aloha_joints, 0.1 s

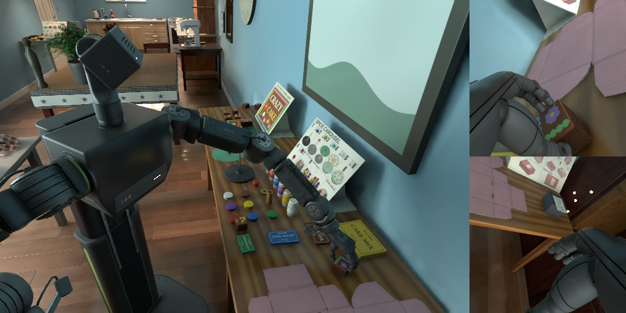R joints 126 104 -114 134 -108 72 -148, 392 -379 288, 0 0 -100, 100 0 0, 81, tips 13 -10 103, 18 89 104, 3 90 105, -11 90 102, -24 88 86. L joints 68 38 -100 51 105 -10 -16, 689 283 38, 22 -8 -97, -92 30 -23, 47, tips 13 -9 104, 20 -68 105, 5 -68 105, -8 -34 56, -18 -32 50. Torso joints 774. Base. Camera 645 -398 806, -41 74 -53, 87 50 2
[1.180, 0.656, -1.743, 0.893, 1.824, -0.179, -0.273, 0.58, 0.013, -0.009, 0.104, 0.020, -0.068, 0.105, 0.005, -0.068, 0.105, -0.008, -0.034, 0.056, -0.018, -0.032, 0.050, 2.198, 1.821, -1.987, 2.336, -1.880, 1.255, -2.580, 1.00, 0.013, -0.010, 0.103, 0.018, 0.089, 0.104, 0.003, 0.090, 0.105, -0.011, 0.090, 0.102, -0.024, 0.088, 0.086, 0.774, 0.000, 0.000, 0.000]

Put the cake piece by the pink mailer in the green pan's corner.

[1.227, 0.670, -1.804, 0.930, 1.788, -0.169, -0.189, 0.36, 0.014, -0.018, 0.103, 0.020, -0.065, 0.105, 0.005, -0.065, 0.105, -0.008, -0.034, 0.053, -0.017, -0.032, 0.048, 2.198, 1.821, -1.987, 2.336, -1.880, 1.255, -2.581, 1.00, 0.013, -0.010, 0.103, 0.018, 0.089, 0.104, 0.003, 0.090, 0.105, -0.011, 0.090, 0.102, -0.024, 0.088, 0.086, 0.774, 0.000, 0.000, 0.000]
